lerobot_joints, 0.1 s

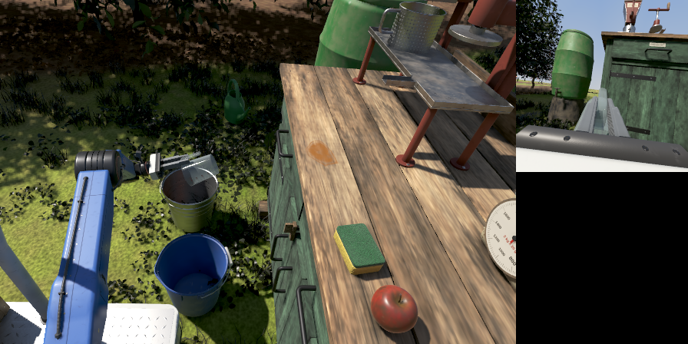R joints -100 76 62 -98 101 -42, 364 883 418, 96 16 23, 17 -99 -1, 22. Camera 572 -263 1392, 8 74 -67, 100 -3 9
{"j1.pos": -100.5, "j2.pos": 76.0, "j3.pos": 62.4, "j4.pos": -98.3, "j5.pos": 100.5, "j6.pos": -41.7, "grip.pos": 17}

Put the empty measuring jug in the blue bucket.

{"j1.pos": -100.5, "j2.pos": 76.1, "j3.pos": 62.4, "j4.pos": -98.4, "j5.pos": 100.7, "j6.pos": -41.7, "grip.pos": 0}
